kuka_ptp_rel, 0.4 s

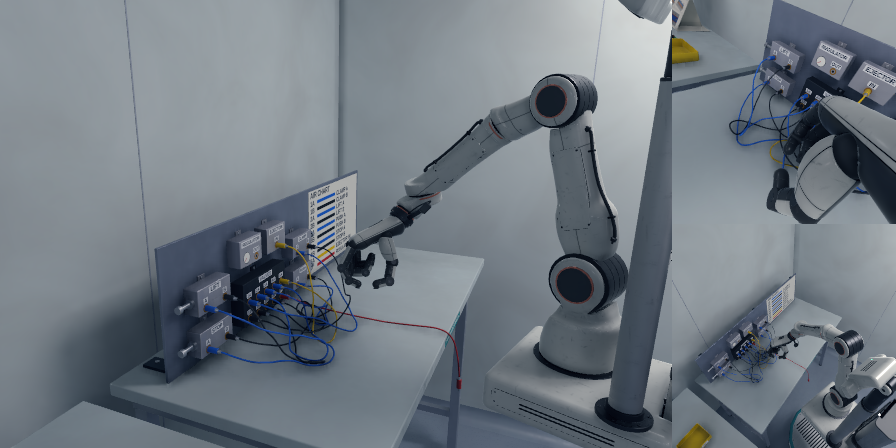R joints 9 9 121 -106 -60 113, 533 104 984, -17 28 -95, 76 65 6, 12, tips 24 43 155, 25 91 157, 9 62 105, -14 57 94, -30 55 85. Torso joints 517. Base. Camera -175 1068 1471, 62 -74 -26, -76 -64 1

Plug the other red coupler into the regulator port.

PTP_REL {A1 4.74, A2 12.49, A3 -13.11, A4 -6.52, A5 -25.08, A6 -3.39}
GRIP(11.3)
